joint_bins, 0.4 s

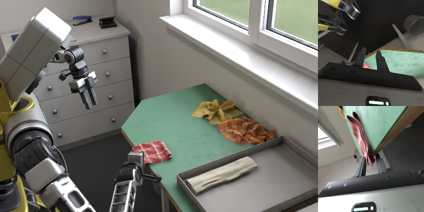R joints 25 51 -57 124 -146 24 105, 409 -44 6, 54 75 -38, -22 -31 -92, 27. L joints 108 80 -93 136 103 -83 2, 319 238 132, 13 -22 -97, 82 57 -2, 30. Torso joints 297. Base. Camera 27 -1078 875, 35 79 -50, 90 -44 -5

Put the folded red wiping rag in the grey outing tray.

126 132 130 131 128 126 128 28 128 128 128 128 128 128 128 70 128 128 128 128
